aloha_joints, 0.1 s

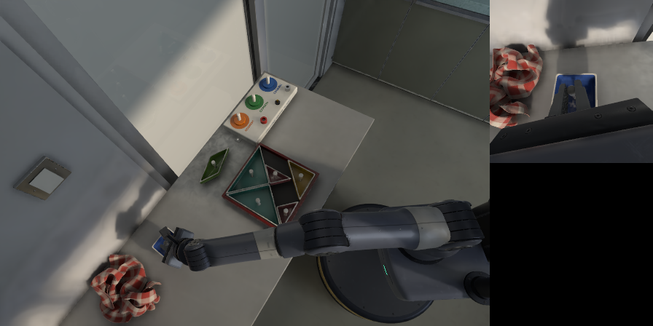R joints -3 76 28 146 -35 46, 880 -35 77, 69 -29 -66, -38 -92 1, 15. Torso joints 483. Base. Camera 515 139 1006, 8 -43 -90, -99 5 -11
[-0.045, 1.323, 0.492, 2.540, -0.613, 0.799, 0.13, 0.483, 0.000, 0.000, 0.000]

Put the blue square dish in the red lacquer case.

[-0.041, 1.191, 0.652, 2.476, -0.619, 0.892, 0.00, 0.483, 0.000, 0.000, 0.000]
